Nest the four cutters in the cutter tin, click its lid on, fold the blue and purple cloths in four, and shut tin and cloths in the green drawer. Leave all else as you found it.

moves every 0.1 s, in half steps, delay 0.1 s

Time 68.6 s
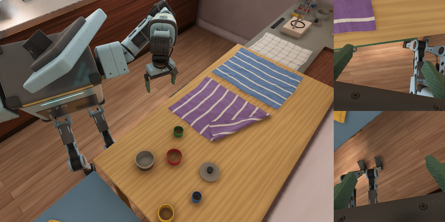C550 R345678311501600500410500457110e278626348 L495674430500600499410500457110e496630507

hold
E491501
E467504
E434507
E401511
E377514
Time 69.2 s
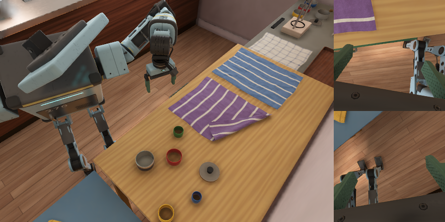C550 R345678311501600499410500457110e278626348 L495674430500600499410499457110e496630507

E365515
E369515
E388512
E419509
hold
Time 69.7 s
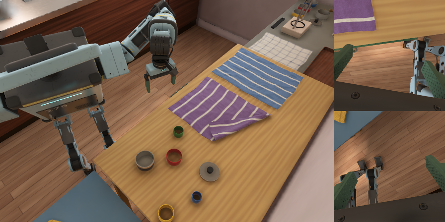C550 R345678310501600500410500457110e278626348 L495674430500600499410499457110e496630507

hold
hold
hold
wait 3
R500496500 L500498500
R500486500e502480505 L500486500e499490502
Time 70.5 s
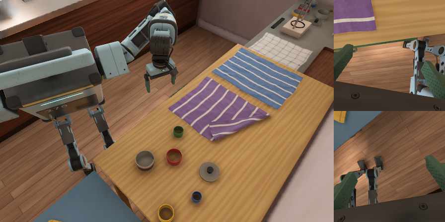C550 R345678311501600500410500457110e278626348 L495674430500600499410499457110e496630507

R500470500e504458511 L499470502e501474503
R499454502498500499500e503444512 L499456502498500499500e501462503
R499444502e504440515 L500448500e501456503
R500448500e506444512 L500450500e502458501
R500456500e505448509 L500456500e504460500
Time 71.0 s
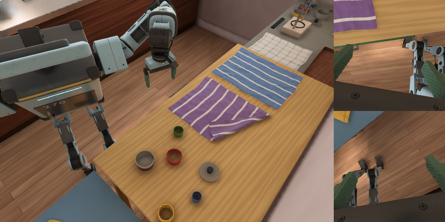C550 R345666311501600499410500457110e279612352 L495663430500600498410499457110e496620508

R500460500e503450508 L500460500e504460500
R500458500e505450509 L500458500e504458502
R500460500e505450509 L500460500e504460500
R500466500e505450507 L500464500e507462499
R501480498e505452503 L501476498e510464498
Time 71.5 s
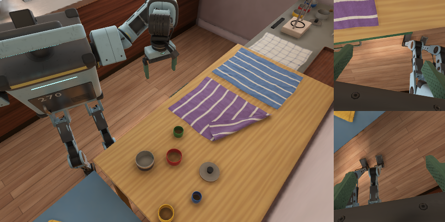C550 R345655311501600499410500457110e280598354 L495652430500600498410499457110e498609507

R501496498502500501500e507470499 L502492496502500501500e511478496
hold
hold
R500494500
hold
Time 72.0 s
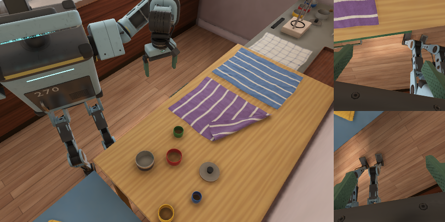C550 R345654310500600500410500457110e281595353 L495650430500600499410499457110e499607507

hold
B500502501
B501505503
B502508505
B504512508
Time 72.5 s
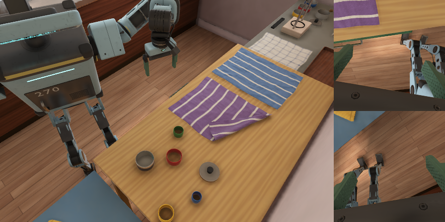C550 R347654311501600500410501456110e284595353 L496650431500600499410499456110e500606508

B504516510
B505520512
B506523514
B506526516
B507528518
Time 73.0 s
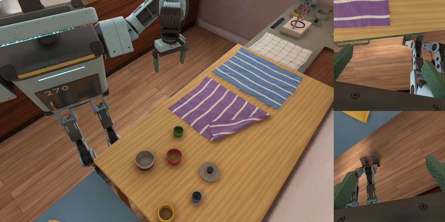C550 R364654312501600500412500452110e300595351 L508650439500600499412499452110e508606517

B507531519
B508533520
B508535522
B509536523
B509537523
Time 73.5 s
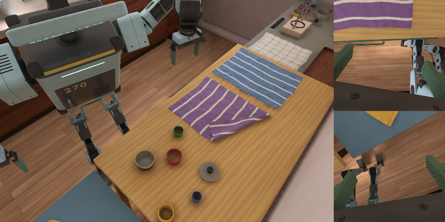C550 R392654315501600500416500446110e326595350 L526650453500600499416499446110e521606531

L500500500 B509538524
B509539524
B509539524
B509539524
B509537523
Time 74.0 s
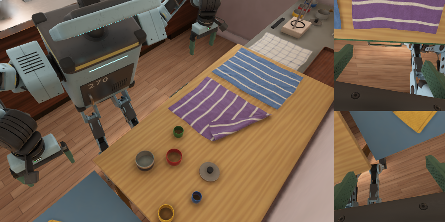C550 R425654323501600500421500438110e356595351 L546650472500600499421499438110e533607550

B509536523
B508535522
B508534521
B508532520
B507529518
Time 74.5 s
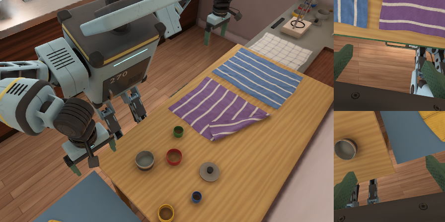C550 R454654332501600500427500432110e383595354 L562650491500600499427499432110e543607567

B506526516
B505523514
B505520513
B504517511
B504513508
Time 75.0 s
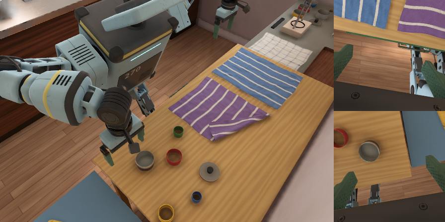C550 R474654340501600500431500428110e400595358 L572650505500600499431499428110e549607578

B503510506
B502506504
hold
hold
hold
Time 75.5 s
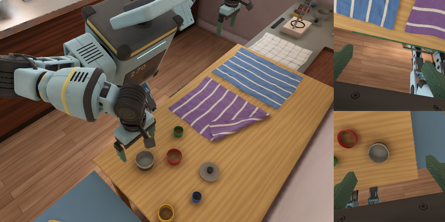C550 R479654342501600500432500427110e404595358 L575650508500600499432499427110e550607581

hold
R500498500500502500500
R496496498500506497500
R492496494500510497500
R488494492500512494500
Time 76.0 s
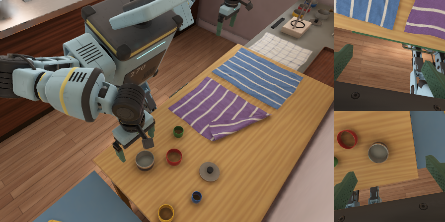C550 R478653342502600500430501429110e402595359 L575650508500600499432499427110e550607581

R486492491502516493500
R483490491502522493500
R479490489502526490500
R476490489503528489500
R476490489505530487500
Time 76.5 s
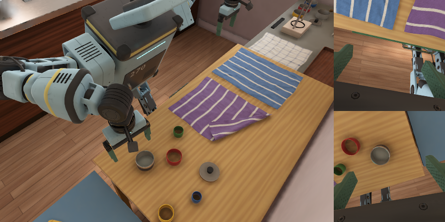C550 R474651339510600500418508444110e393599359 L575650508500600499432499427110e550607581

R476490489506532486500e459522508
R478490491508534485500e456526508
R478492493509536483500e454534507
R478494493513538482500e454540507
R482496495515540481500
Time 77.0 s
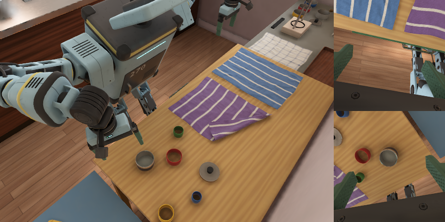C550 R467648336524597502407524474110e381607361 L575650508500600499432499427110e550607581

R487496498516540479500
R491498502521538478500
R498500504524538478500e472562499
R504502507526536478500
R509502510528532480500
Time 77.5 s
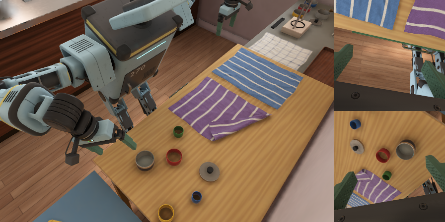C550 R465648336545589508411544515110e372625361 L575650508500600499432499427110e550607581

R516504512529528481500e495568491
R525508515529522484500e503558489
R532510517527514486500e513558482
R538516517525508488500e525560480
R542522519520500492500e529560479
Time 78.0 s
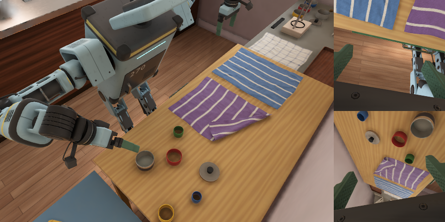C550 R471650340561577519425549545110e375643357 L575650508500600499432499427110e550607581

R546528523514494495500e541552476
R550534525509488498500e543544476
R550534528504482499500e546532476
R550538528501480501500e549526477
R550534530497478503500e550520478
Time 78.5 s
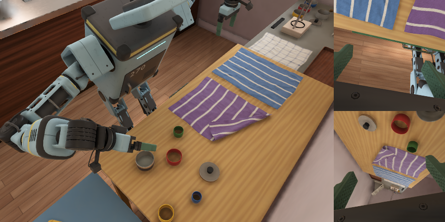C550 R484658347561572533422546542110e387654350 L575650508500600499432499427110e550607581

R551532535496476504500e555510477
R551532538494476505500e556504478
R549530539491474505500e557498480
R547526539490474507500e559492481
R544526539488476508500e557490483
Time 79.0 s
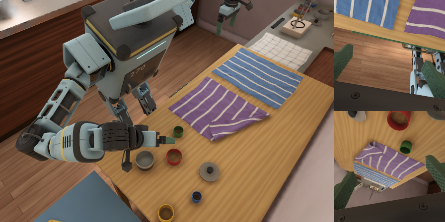C550 R498667357548577542412544520110e403655345 L575650508500600499432499427110e550606581

R538524536486476508500e556482484
R534522534484476509500e556476487
R531520531484476509500e553470489
R527520529481478509500e553466492
R522520524480480510500e548466494
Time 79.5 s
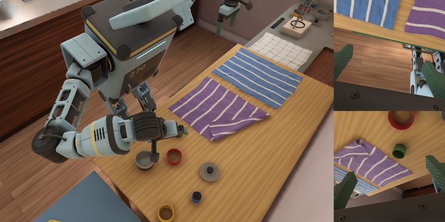C550 R508673366532586539407537493110e418648341 L575650508500600499432499427110e550606581

R518518516480480510500e545464496
R514516512483482511500e543462499
R511514509481484509500e540458502
R510514505480484510500e534464501
R507510502480486510500e534462504
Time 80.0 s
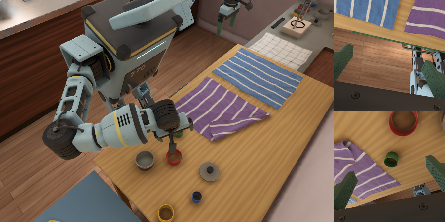C550 R512678370517595526407524471110e429638341 L575650508500600499432499427110e550606581

R504510496481488509500e529464505
R502508493483490508500e525464507
R500508494484490509500e522466507
R500502492486492508500e517468506
R499504490487494507500
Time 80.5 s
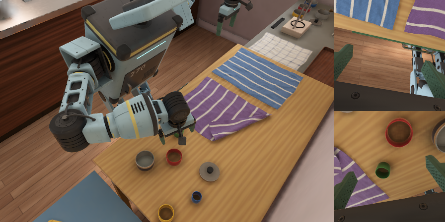C550 R513680369506599511410510459110e436628343 L575650508500600499432499427110e550606581

R499502490487494507500e514476506
R498502491488496505500e511478506
R499500493493498504500e511482506
R499502496494498503500
R499502496496498501500
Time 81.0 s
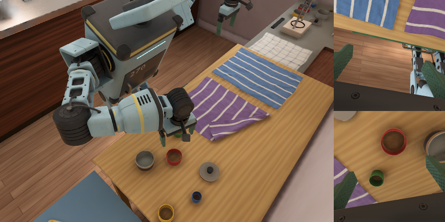C550 R513681367501600502411501455110e439624344 L575650508500600499432499427110e550606581

R500500497499498501500
hold
R500500500
hold
hold
R499522501500500500460
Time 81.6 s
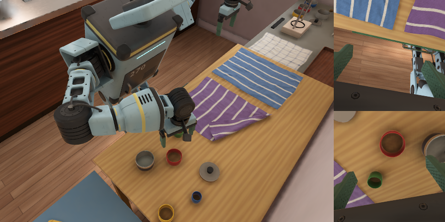C550 R513681366500600500411500454110e439624344 L575650508500600499432499427110e550606581

R499546501500500500460
R500572500500500500460e507528496
R500584500500500500460e511528498
R499574501500500500460e509530498
R499552501499500499460
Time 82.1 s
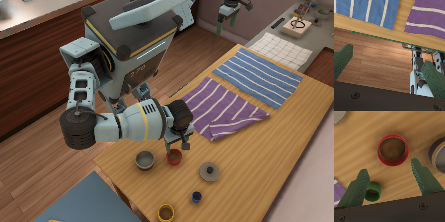C550 R513699366500600500411500454053e441631343 L575650508500600499432499427110e550606581

R500526500499500499467
R500508500
hold
hold
hold
R496516496
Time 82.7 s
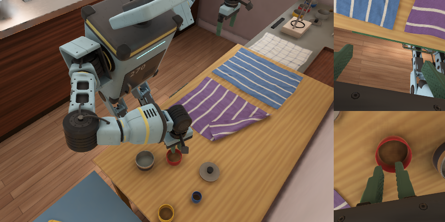C550 R513702366500600500411500454020e441632343 L575650508500600499432499427110e550606581

R492532491
R493544493
R499548499
R501546501
R500536500
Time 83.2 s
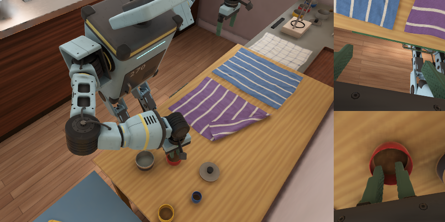C550 R512713365500600500411500454020e441638343 L575650508500600499432499427110e550606581

R500520500
R500508500500500500525
hold
R500498500500502500500
R500498500
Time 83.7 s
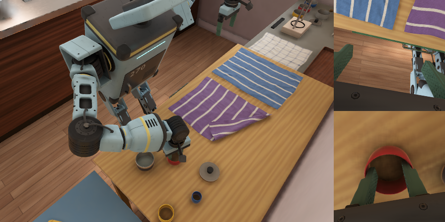C550 R512716365500600500411500454041e441640343 L575650508500600499432499427110e550606581

hold
hold
R500478500
R499454499
R486430497e476460498
R466424496
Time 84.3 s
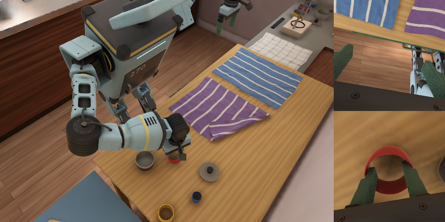C550 R511709365500600500411500455041e439635342 L575650508500600499432499427110e550606581

R437448493
R408480489
R394500486
R400502486
R423502490
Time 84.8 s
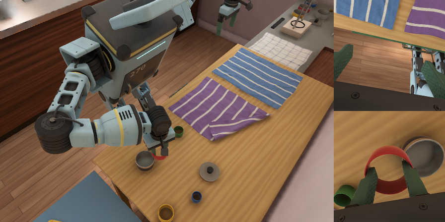C550 R490700362500600499411500455041e414634342 L575650508500600499432499427110e550607581

R448502494
R475502496
R493500498
hold
hold
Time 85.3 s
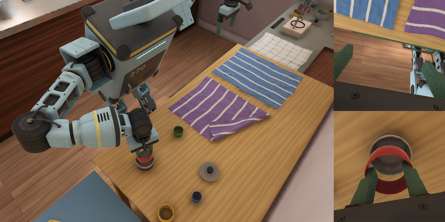C550 R480701361500600499411500455041e406635343 L575650508500600499432499427110e550607581

hold
hold
R497508494
R496518490
R496528493e500502500
R499534499
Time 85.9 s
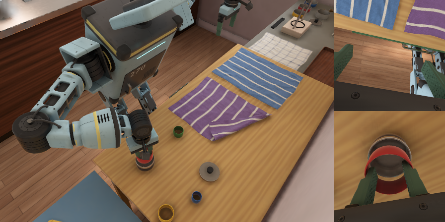C550 R480703360500600500411500455041e406636343 L575650508500600499432499427110e550607581

R500538500500498500500
R500542500
R500538500
R500532500
R500518500
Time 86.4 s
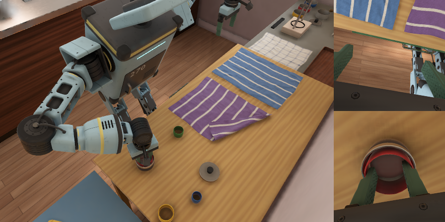C550 R480714359500600500411500454041e408639342 L575650508500600499432499427110e550607581

hold
hold
R500498500500500500490
R500498500500500500490
R500500500500500500490
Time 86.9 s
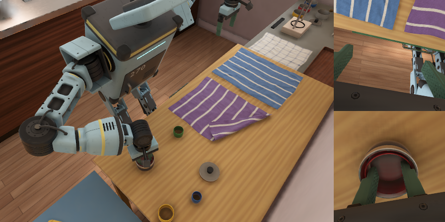C550 R480715359500600499411500454031e408639342 L575650508500600499432499427110e550607581

R500500500
hold
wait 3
R500478500
R501454499
R506432486
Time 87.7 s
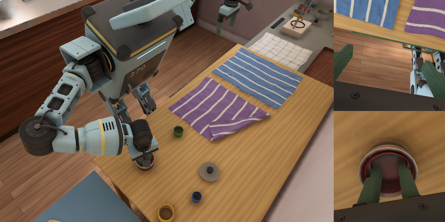C550 R480712359500600499411500454027e407638343 L575650508500600499432499427110e550607581

R514424471
R528450442e513474499
R540484414
R545500401
R544502400500500500482
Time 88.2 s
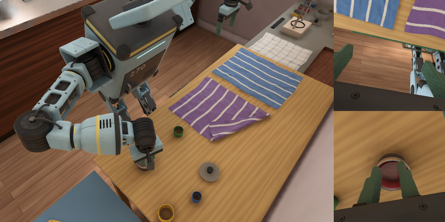C550 R487699345500600500411500454027e412634342 L575650508500600499432499427110e550606581

R544500400
R545502401
R547502403e565500497
R543502408e568498500
R533500426
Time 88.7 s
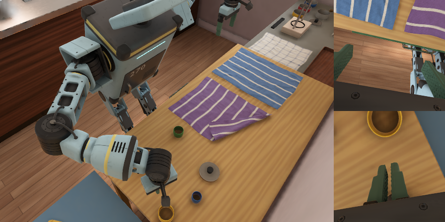C550 R499699318500600501411500454007e428634341 L575650508500600499432499427110e550607581

R522502450
R511502474
hold
R500500500
hold
